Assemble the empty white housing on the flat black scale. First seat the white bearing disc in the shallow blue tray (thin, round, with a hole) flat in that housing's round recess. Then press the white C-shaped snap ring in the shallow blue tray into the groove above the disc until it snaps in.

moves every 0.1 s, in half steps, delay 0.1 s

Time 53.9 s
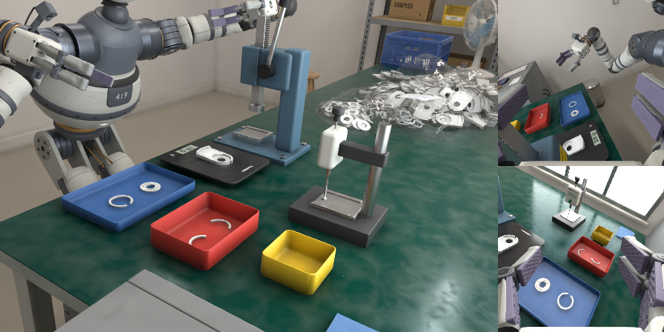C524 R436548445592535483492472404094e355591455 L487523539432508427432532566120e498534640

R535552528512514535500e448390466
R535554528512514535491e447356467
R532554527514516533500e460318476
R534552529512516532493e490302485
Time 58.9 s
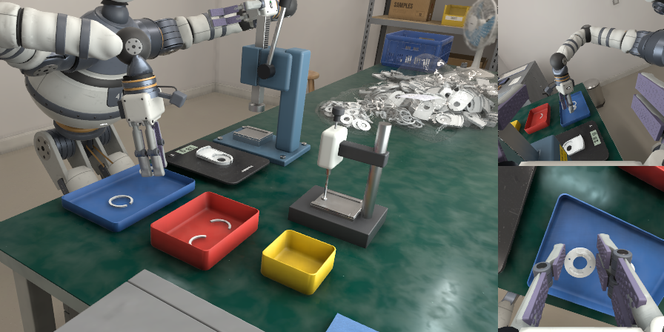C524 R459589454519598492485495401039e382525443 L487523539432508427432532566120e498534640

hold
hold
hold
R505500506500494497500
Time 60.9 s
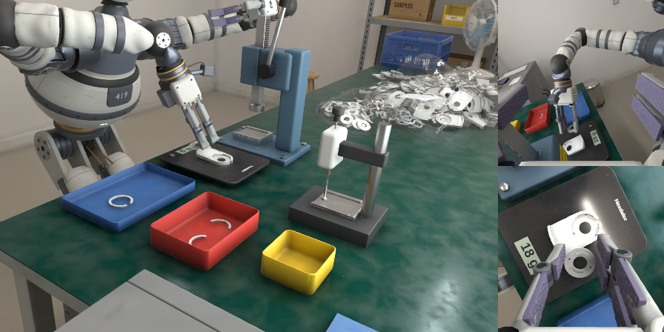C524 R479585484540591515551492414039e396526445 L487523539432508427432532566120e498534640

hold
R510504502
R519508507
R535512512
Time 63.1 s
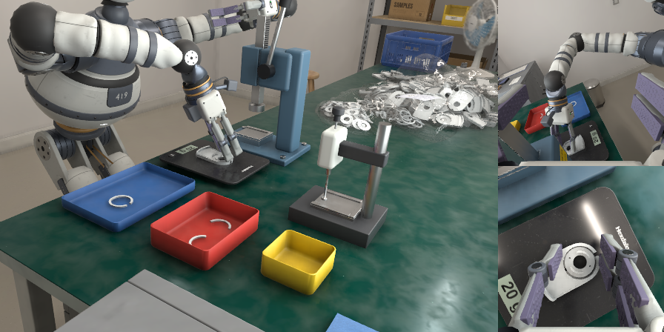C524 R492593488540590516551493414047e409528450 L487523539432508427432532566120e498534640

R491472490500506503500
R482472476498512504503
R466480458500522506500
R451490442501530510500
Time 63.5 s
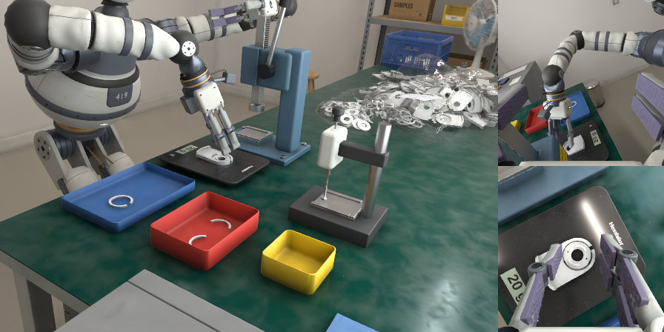C524 R490588486539591514547493412047e407526450 L487523539432508427432532566120e498534640

R444498434501536513500
R442500431499536514504
R442502431498536513500
R440502430498538513500
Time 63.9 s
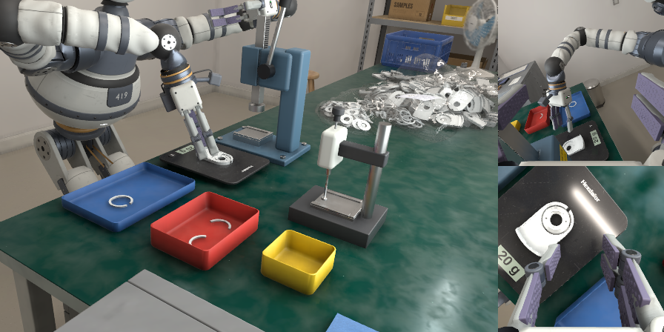C524 R479587473535594505526496403052e396525446 L487523539432508427432532566120e498534640

R443500430499538514500e456496493
R442502431499536514500e459494496
R442502431498536513500e461502495
R442504431498534513503e461506495
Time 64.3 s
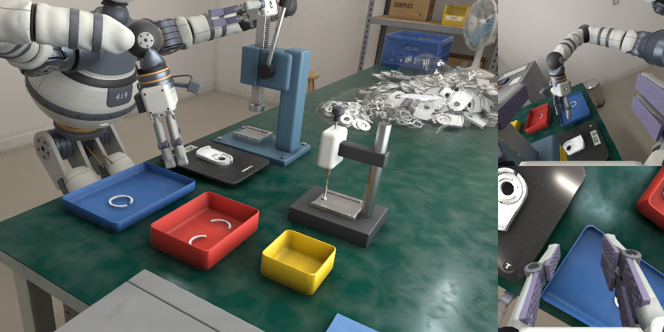C524 R465587456526596496496497400052e383525444 L487523539432508427432532566120e498534640

R446508436498528510500
R450512440499520508500
R455518446
R460520452
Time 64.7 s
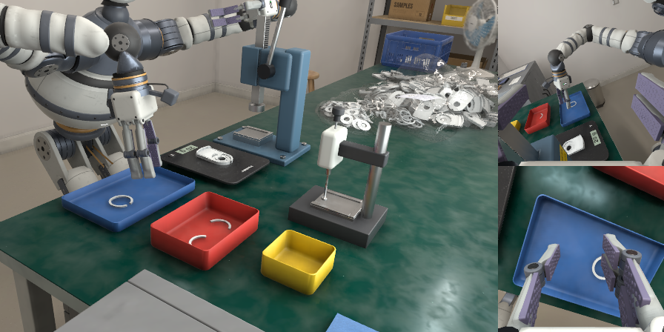C524 R454589443519598492479496402055e375529442 L487523539432508427432532566120e498534640

R471518464
R480512478
R491506490
hold
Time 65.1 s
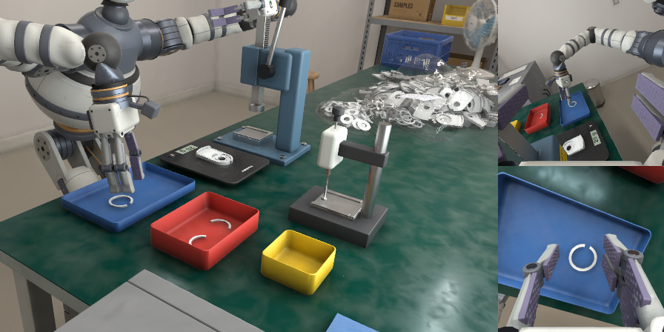C524 R449592437519598492479496402055e370532442 L487523539432508427432532566120e498534640

hold
hold
R500506500
R499516499
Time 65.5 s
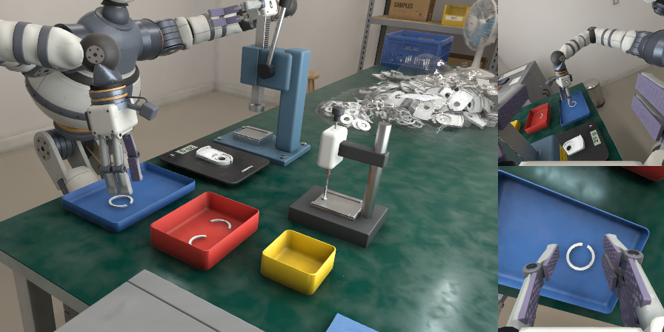C524 R449592437519598491479495402055e370532442 L487523539432508427432532566120e498534640

R499526499e500522494
R500530500e500522494
R500528500
R500522500
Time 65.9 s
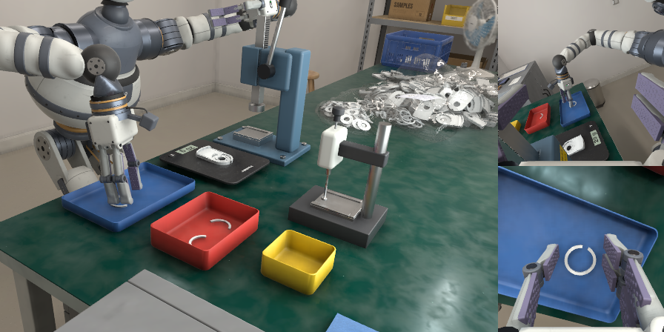C524 R449598436518598491479495402055e371535441 L487523539432508427432532566120e498534640

R499514499
R500510500
R500504500
hold
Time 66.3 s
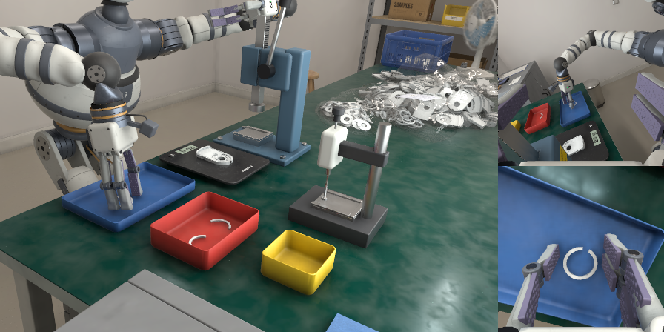C524 R448600436519598491479495402055e371536441 L487523539432508427432532566120e498534640

R500502500500500500487
hold
hold
hold
hold
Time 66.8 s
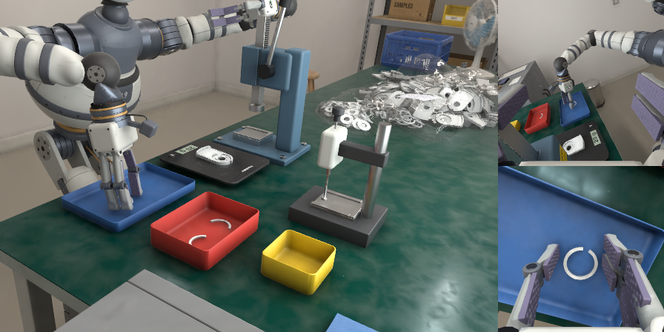C524 R448600436519598491479496402044e371536441 L487523539432508427432532566120e498534640

hold
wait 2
R500502500
R500496500
R500486500
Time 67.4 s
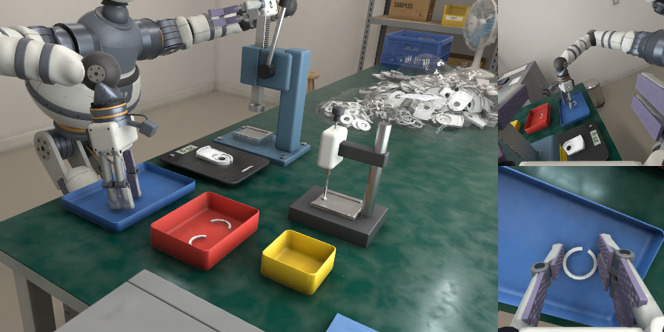C524 R448600436519598491479495402042e371536441 L487523539432508427432532566120e498534640

R500472500
R499460501
R500454500
R500462500
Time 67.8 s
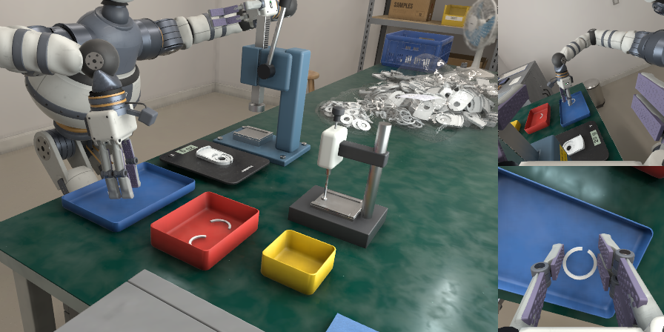C524 R448593436519598491479495402042e370534441 L487523539432508427432532566120e498534640

R500474500
R501486501
hold
hold
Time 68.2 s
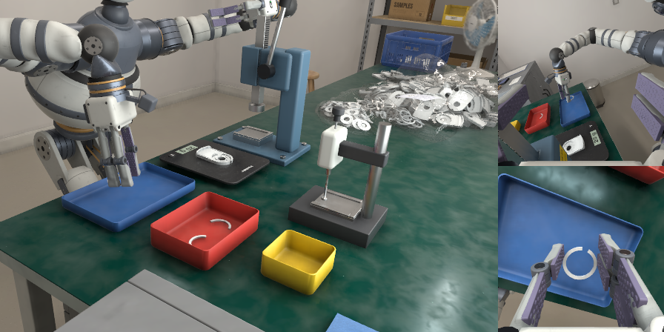C524 R448588437519598491479495402042e370532442 L487523539432508427432532566120e498534640

hold
R506500510499496499500
R517498525500488497500
R531496547502478496500
R543496566500470494500
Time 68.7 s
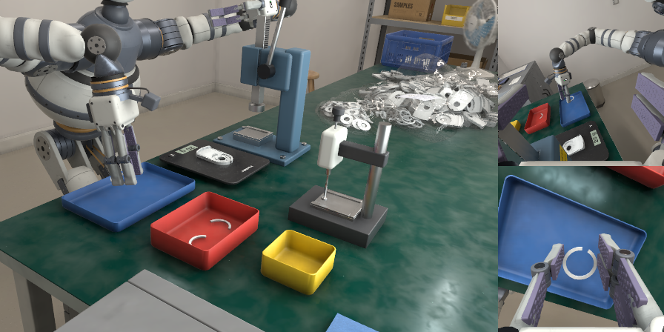C524 R451588440521598492484496401042e372531442 L487523539432508427432532566120e498534640

R549496577502466493500
R553496581502464490500
R553496581502462490500
R555494583502462490500
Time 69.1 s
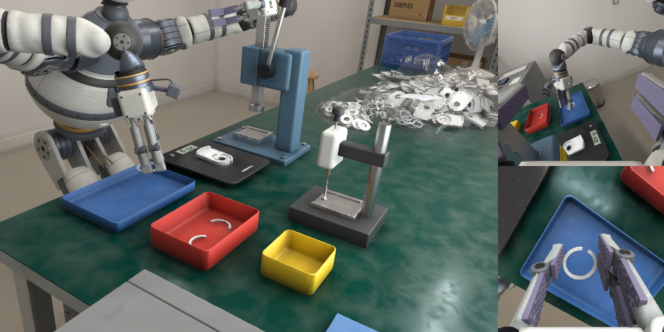C524 R461587456527596498509496400042e381529442 L487523539432508427432532566120e498534640

R555494583503462492500
R552496582503462492500
R552494580503464492500
R547496574503466492500e551490516
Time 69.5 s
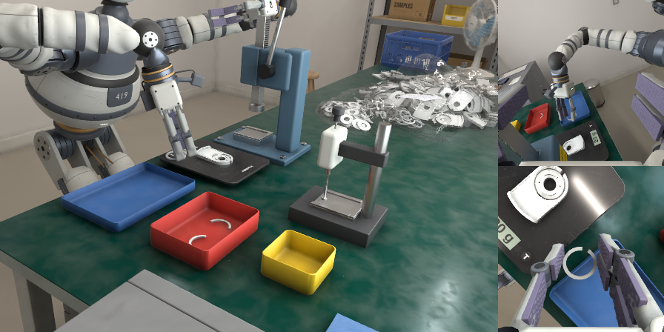C524 R472586473531595507536496407042e394527445 L487523539432508427432532566120e498534640

R536496556502474493500
R525498537500484494500
R513498518502492496500
hold
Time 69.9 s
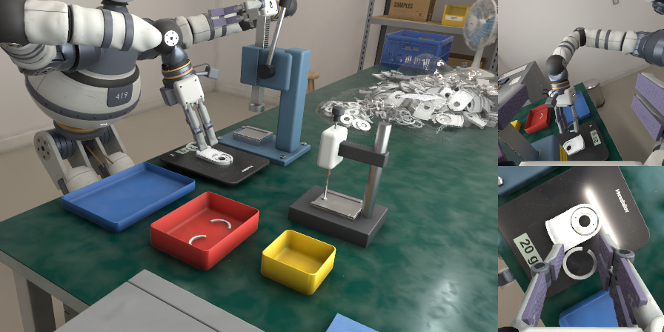C524 R479586484532594513550495414042e400525447 L487523539432508427432532566120e498534640

hold
hold
R507502502
R518506505501498499500
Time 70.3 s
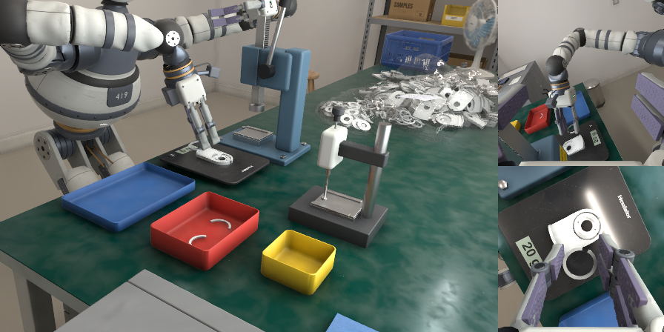C524 R479585484533593514551495414042e400526447 L487523539432508427432532566120e498534640

R532510509500498497500
R542512514502496496500
R545514514502496496500
R540516512500498494500
